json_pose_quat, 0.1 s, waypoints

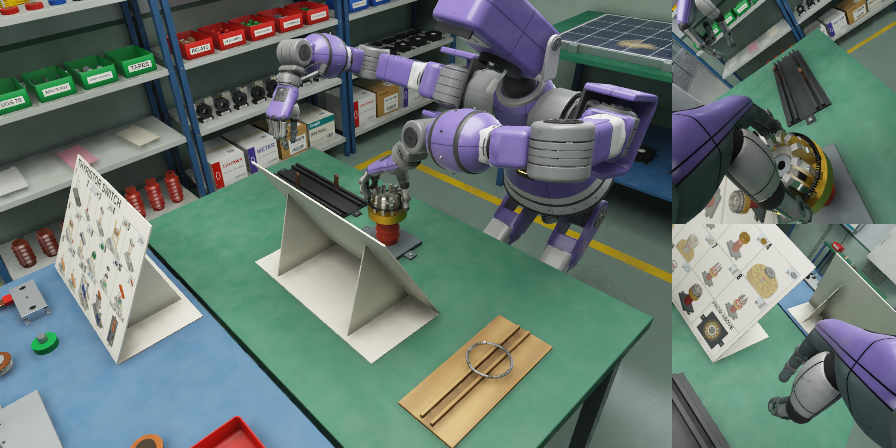R 436 -437 202, 0 0 -100, 91 42 0, 11, tips 15 29 124, 15 66 126, 7 44 74, -10 40 66. L 374 -139 132, 0 0 -100, -12 99 0, 85, tips 15 3 125, 21 -96 125, 4 -98 125, -12 -93 121. Base. Camera 1094 594 794, -49 -65 -58, -76 64 -7
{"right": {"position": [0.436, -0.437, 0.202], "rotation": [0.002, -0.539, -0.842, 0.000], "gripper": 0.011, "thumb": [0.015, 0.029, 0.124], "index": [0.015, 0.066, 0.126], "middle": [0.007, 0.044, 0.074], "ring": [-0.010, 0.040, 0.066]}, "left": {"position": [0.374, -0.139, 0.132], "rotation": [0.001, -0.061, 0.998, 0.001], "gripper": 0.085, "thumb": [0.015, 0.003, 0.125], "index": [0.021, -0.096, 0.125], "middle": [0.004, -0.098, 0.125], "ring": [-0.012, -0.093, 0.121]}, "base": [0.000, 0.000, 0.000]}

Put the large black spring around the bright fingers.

{"right": {"position": [0.436, -0.438, 0.202], "rotation": [0.003, -0.542, -0.840, 0.000], "middle": [0.006, 0.044, 0.074]}, "left": {"rotation": [0.001, -0.061, 0.998, 0.000], "thumb": [0.015, 0.004, 0.125], "index": [0.021, -0.097, 0.125], "middle": [0.004, -0.099, 0.125], "ring": [-0.012, -0.094, 0.121]}}
